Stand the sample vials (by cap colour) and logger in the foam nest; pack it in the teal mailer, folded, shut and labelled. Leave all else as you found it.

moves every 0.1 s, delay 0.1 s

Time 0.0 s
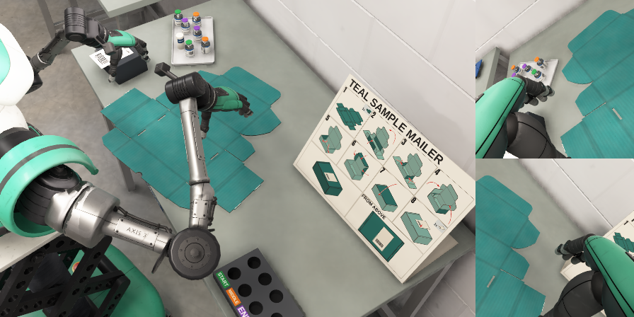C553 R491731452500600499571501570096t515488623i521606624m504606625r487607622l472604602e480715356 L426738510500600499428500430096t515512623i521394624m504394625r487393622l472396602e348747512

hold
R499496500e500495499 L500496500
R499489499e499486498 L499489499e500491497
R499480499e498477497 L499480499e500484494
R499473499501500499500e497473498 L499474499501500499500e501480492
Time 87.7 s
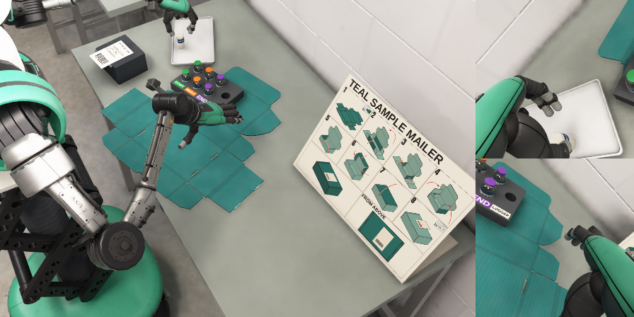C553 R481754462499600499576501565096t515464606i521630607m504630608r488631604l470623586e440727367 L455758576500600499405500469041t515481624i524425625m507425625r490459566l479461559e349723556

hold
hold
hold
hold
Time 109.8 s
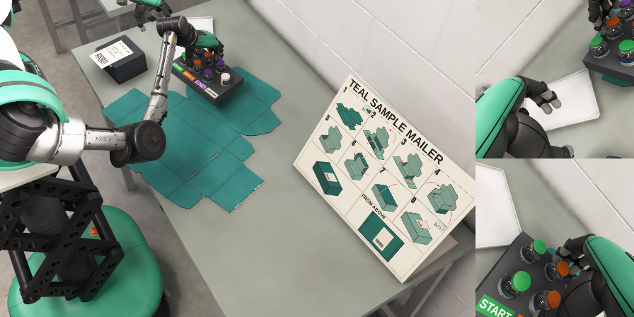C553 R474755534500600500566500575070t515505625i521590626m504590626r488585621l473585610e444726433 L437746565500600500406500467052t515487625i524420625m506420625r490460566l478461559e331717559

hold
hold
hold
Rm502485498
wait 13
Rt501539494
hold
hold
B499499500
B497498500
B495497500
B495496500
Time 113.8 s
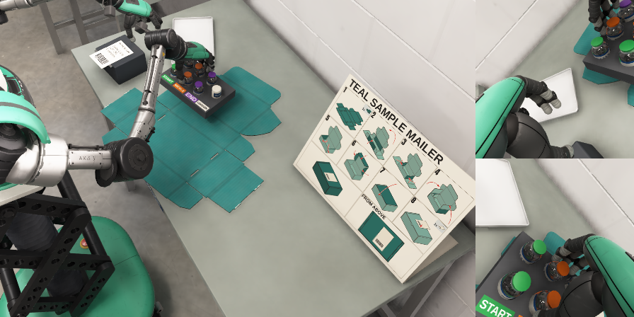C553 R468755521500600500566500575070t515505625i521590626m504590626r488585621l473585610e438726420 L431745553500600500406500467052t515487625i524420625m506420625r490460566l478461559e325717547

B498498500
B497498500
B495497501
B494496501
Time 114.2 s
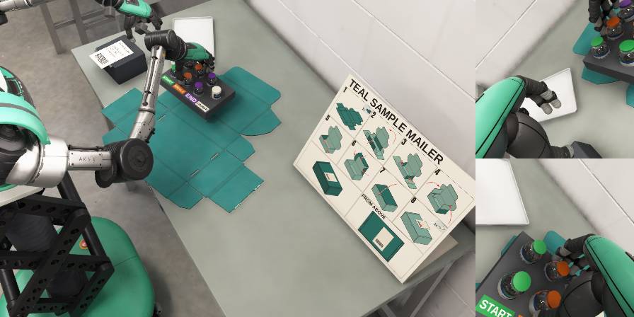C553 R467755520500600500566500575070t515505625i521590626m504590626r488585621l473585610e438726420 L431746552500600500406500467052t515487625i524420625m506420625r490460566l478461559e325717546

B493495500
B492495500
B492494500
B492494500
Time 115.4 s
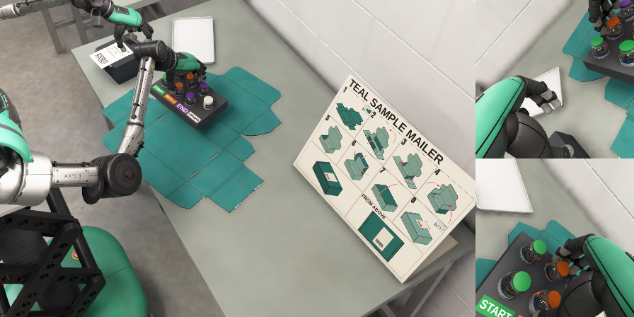C553 R462755510500600500566500575070t515505625i521590626m504590626r488585621l473585610e433726409 L425745541500600500406500466052t515487625i524420625m506420625r490460566l478461559e319717535

B498499500
hold
B499499500
B498498500
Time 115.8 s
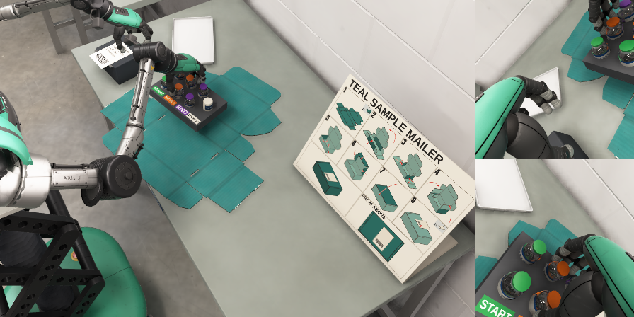C553 R462755509500600500566500575070t515505625i521590626m504590626r488585621l473585610e432726408 L425746540500600500406500466052t515487625i524420625m506420625r490460566l478461559e319717534

B496498500
B495497500
B494496500
B494495500
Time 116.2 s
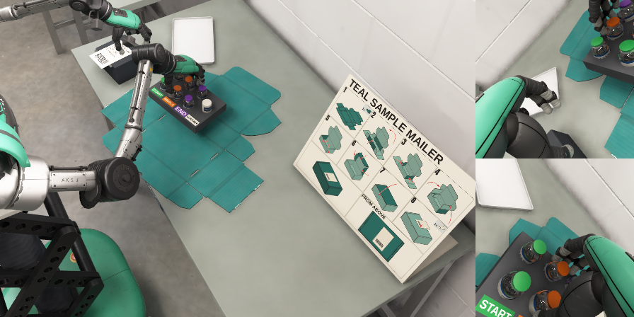C553 R461755507500600500566500575070t515505625i521590626m504590626r488585621l473585610e431726407 L424746539500600500406500466052t515487625i524420625m506420625r490460566l478461559e318717533

B493495500
B492495500
B492494500
B492494501
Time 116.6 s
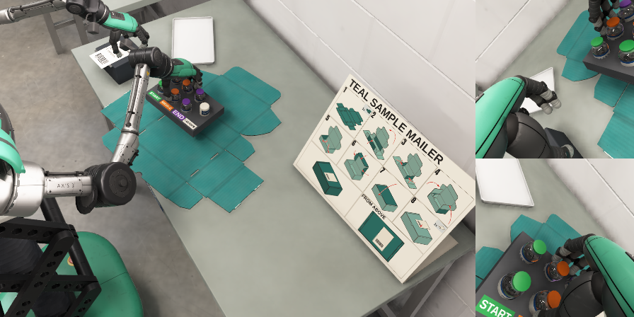C553 R459755504500600500566500575070t515505625i521590626m504590626r488585621l473585610e430726404 L423746535500600500406500466052t515487625i524420625m506420625r490460566l478461559e317717529

B491494501
B491495500
B493495500
B494495500
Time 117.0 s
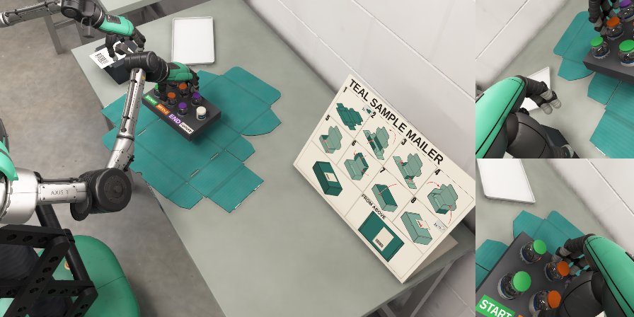C553 R457755500500600500566500575070t515505625i521590626m504590626r488585621l473585610e428726400 L420745531500600500406500466052t515487625i524420625m506420625r490460566l478461559e314717525

B494495500
B495497500
Ri498476499 B496498500
hold
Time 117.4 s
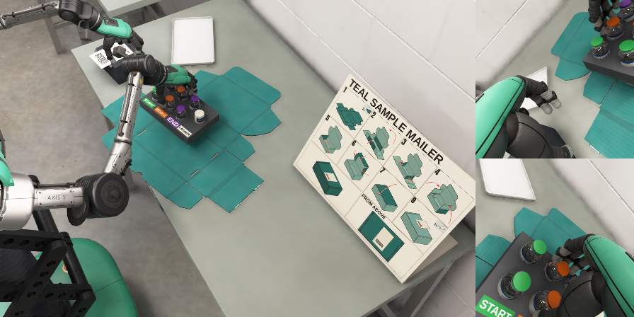C553 R456755497500600500566500575070t515505625i521590626m504590626r488585621l473585610e427726397 L419745529500600500406500466052t515487625i524420625m506420625r490460566l478461559e313717523

hold
Ri498476498 B499499500
B498498500
B496497500
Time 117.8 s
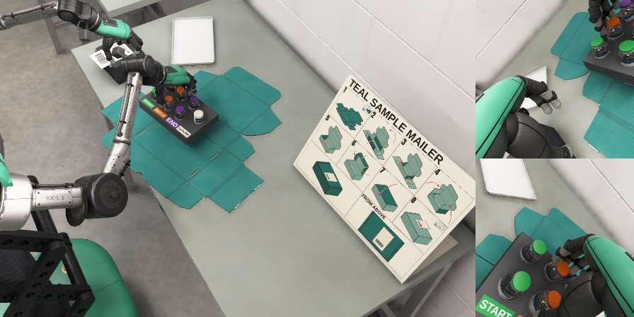C553 R456755497500600500566500575070t515505625i521590626m504590626r488585621l473585610e426726396 L419746528500600500406500466052t515487625i524420625m506420625r490460566l478461559e313717522

B495496500
B493495501
B493495501
B492495500
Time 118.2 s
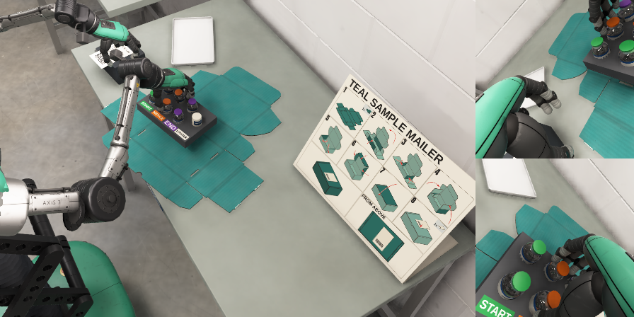C553 R454755494500600500565500576070t515505625i521590626m504590626r488585621l473585610e425726394 L418746525500600500406500466052t515487625i524420625m506420625r490460566l478461559e312717519

B492494500
B491494500
B492495500
B493495500
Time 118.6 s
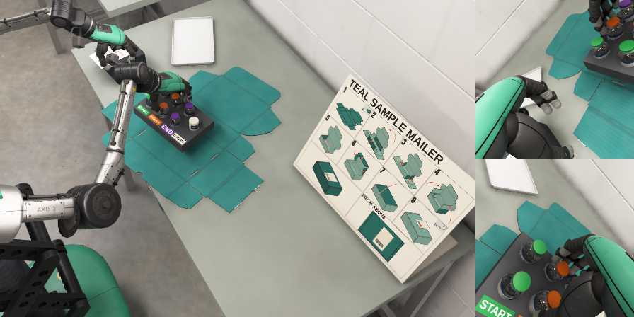C553 R453755490500600500565500576070t515505625i521590626m504590626r488585621l473585610e424726390 L416746522500600500406500466052t515487625i524420625m506420625r490460566l478461559e310717515

B494495500
B495496500
B496498500
hold
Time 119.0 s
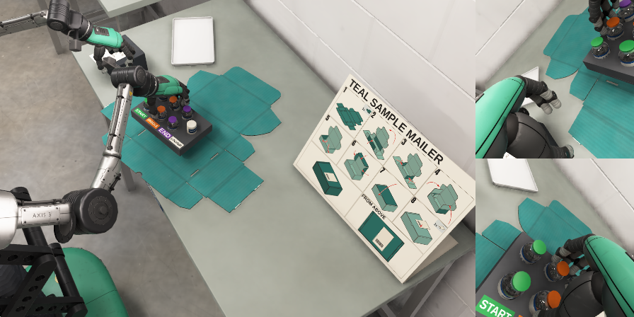C553 R451755487500600500565500576070t515505625i521590626m504590626r488585621l473585610e422726387 L415745519500600500406500466052t515487625i524420625m506420625r490460566l478461559e309717512

hold
hold
hold
hold
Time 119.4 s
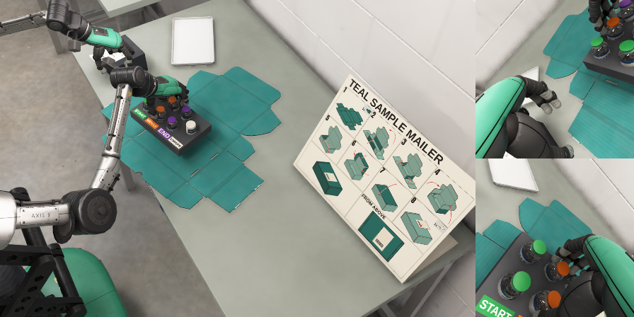C553 R451755487500600500565500576070t515505625i521590626m504590626r488585621l473585610e422726387 L414746519500600500406500466052t515487625i524420625m506420625r490460566l478461559e308717512

hold
hold
hold
R500500500
hold
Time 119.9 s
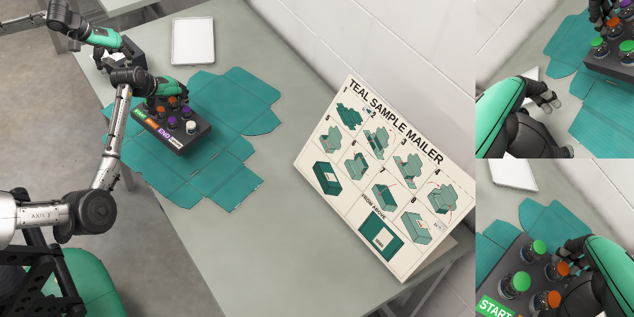C553 R451755487500600500565500576070t515505625i521590626m504590626r488585621l473585610e422726387 L414746519500600500406500466052t515487625i524420625m506420625r490460566l478461559e308717512

hold
R511498479500502500500
R522498459500503499500
R528499449500504499500
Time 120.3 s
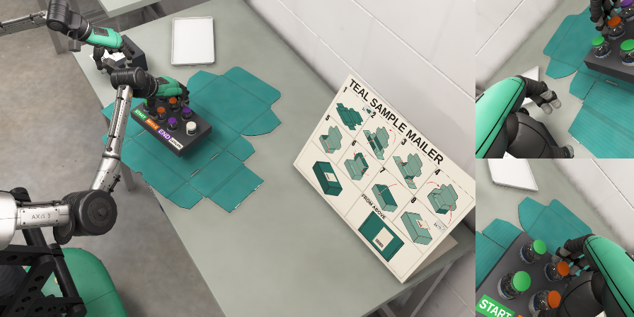C553 R453755485500600500566500575070t515505625i521590626m504590626r488585621l473585610e423727384 L414746519500600500406500466052t515487625i524420625m506420625r490460566l478461559e308717512

R528499449500504499500
R528499449499504500500t501539494
R527499450499504500500
R527498451499504499500e507498459
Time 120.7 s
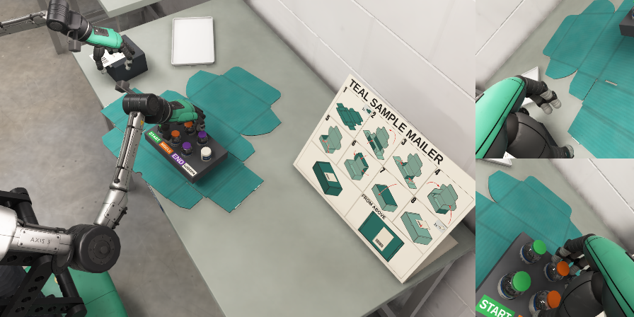C553 R464755463501600500570499571070t515505625i521590626m504590626r488585621l473585610e426731366 L414745519500600500406500466052t515487625i524420625m506420625r490460566l478461559e308717512

R527499451499504499500
R527499451499504499500
R527499451500503500500
R527498451500503500500
